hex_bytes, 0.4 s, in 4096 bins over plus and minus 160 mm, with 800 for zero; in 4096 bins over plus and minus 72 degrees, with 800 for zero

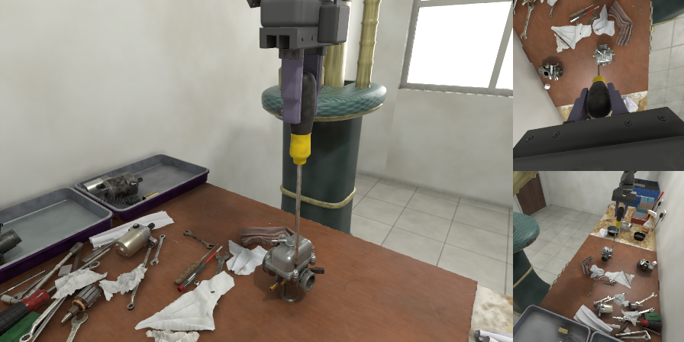R 53 87 380, -2 100 2, 60 0 80, 33. Camera 437, -1 41 91, 100 3 0

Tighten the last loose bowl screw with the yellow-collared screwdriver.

7D37C78007F780D2DAC95
